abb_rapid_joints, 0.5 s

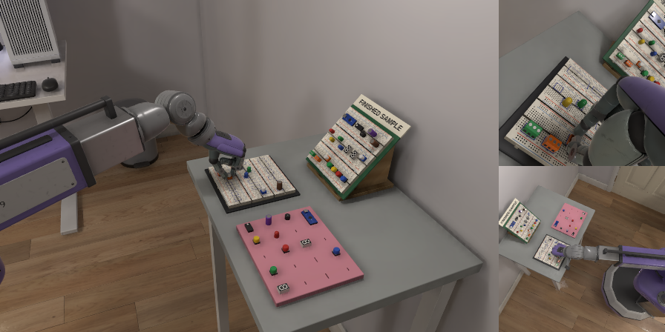R joints -39 95 88 -15 -61 25, 594 403 831, 0 0 -100, 96 30 0, 0, tips 15 38 122, 16 59 122, 7 32 71, -7 29 65, -17 31 57. Torso joints 480. Camera 597 -387 1379, 5 83 -56, 100 -7 -1
MoveAbsJ [-38.7,95.2,88.3,-14.7,-60.8,24.8], vmax, fine, tool0;
g_MoveTo 0.0;
Set_thumb [14.8,38.0,121.6];
Set_index [16.4,59.3,121.7];
Set_middle [6.7,32.3,71.1];
Set_ring [-7.4,28.9,65.0];
Set_little [-17.0,30.9,57.1];
Set_torso [480.0];

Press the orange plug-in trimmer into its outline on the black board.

MoveAbsJ [-38.6,96.8,89.8,-14.4,-62.3,24.2], vmax, fine, tool0;
g_MoveTo 7.5;
Set_thumb [14.7,27.1,121.3];
Set_index [14.8,68.7,122.8];
Set_middle [6.7,32.4,78.6];
Set_ring [-8.4,28.4,70.5];
Set_little [-17.1,31.3,63.5];
